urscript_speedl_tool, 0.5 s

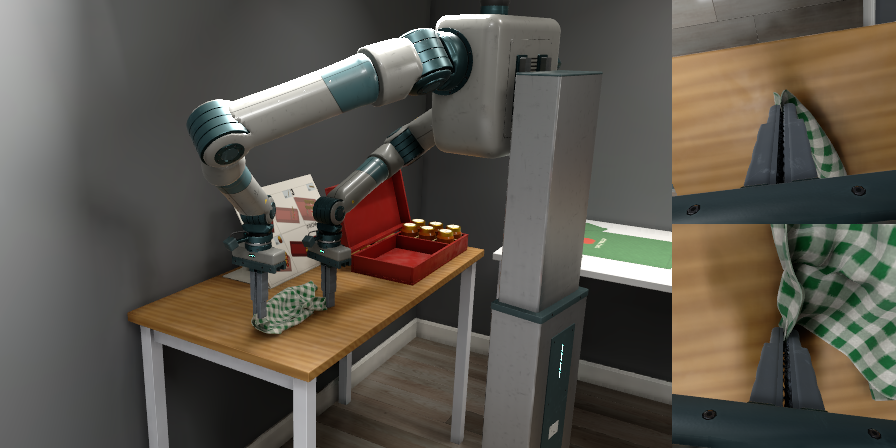R -13 680 1667, 0 100 1, -67 0 74, 3. L -179 629 1469, 0 100 0, -84 0 54, 2. Base. Camera 700, 0 26 96, 100 -1 0

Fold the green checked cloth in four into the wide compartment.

speedl(in_tool([-0.001, 0.016, -0.059, 0.00, -0.01, -0.09]), a=5) # right
rq_move(245) # right
speedl(in_tool([0.000, 0.002, -0.040, 0.00, 0.00, 0.00]), a=5) # left
rq_move(255) # left
set_base([0.000, 0.000, 0.000])
